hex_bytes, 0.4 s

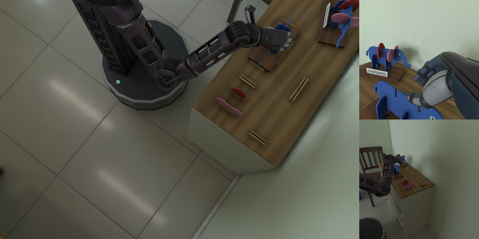R 350 980 501, 44 77 47, 88 -27 -38, 21, tips 12 22 105, 17 56 105, 3 56 105, -11 57 102, -23 58 92. Base. Camera 1948, 1 98 21, 100 -1 0

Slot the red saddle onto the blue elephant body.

6E67697008425E0526BD5800800800800800800800800800800800800800800800800800800
